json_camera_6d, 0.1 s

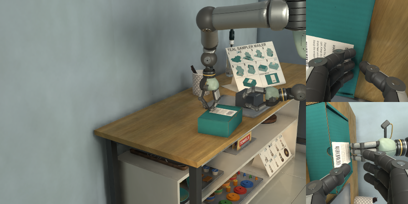R 433 -9 1789, -94 15 30, -22 -95 -21, 21, tips 0 -20 144, 23 18 147, 0 19 147, -23 19 146. L 273 20 1875, 5 95 31, -92 -8 39, 7, tips 0 13 145, 23 -11 146, 0 -12 147, -23 -12 147. Base. Camera 1473, -4 -95 -32
{"right": {"position": [0.433, -0.009, 1.789], "rotation": [-0.254, 0.266, -0.930, -0.217, -0.953, -0.213], "gripper": 0.021, "thumb": [0.000, -0.020, 0.144], "index": [0.023, 0.018, 0.147], "middle": [0.000, 0.019, 0.147], "ring": [-0.023, 0.019, 0.146]}, "left": {"position": [0.273, 0.020, 1.875], "rotation": [-0.398, 0.305, -0.865, -0.916, -0.077, 0.394], "gripper": 0.007, "thumb": [0.000, 0.013, 0.145], "index": [0.023, -0.011, 0.146], "middle": [0.000, -0.012, 0.147], "ring": [-0.023, -0.012, 0.147]}, "base": [0.000, 0.000, 0.000]}

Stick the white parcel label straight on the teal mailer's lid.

{"right": {"position": [0.458, -0.023, 1.804], "rotation": [-0.254, 0.266, -0.930, -0.216, -0.953, -0.214], "gripper": 0.021, "thumb": [0.000, -0.020, 0.144], "index": [0.023, 0.018, 0.147], "middle": [0.000, 0.019, 0.146], "ring": [-0.023, 0.018, 0.146]}, "left": {"position": [0.286, 0.013, 1.862], "rotation": [-0.397, 0.302, -0.867, -0.917, -0.081, 0.392], "gripper": 0.005, "thumb": [0.000, 0.013, 0.145], "index": [0.023, -0.012, 0.146], "middle": [0.000, -0.010, 0.147], "ring": [-0.023, -0.011, 0.147]}, "base": [0.000, 0.000, 0.000]}
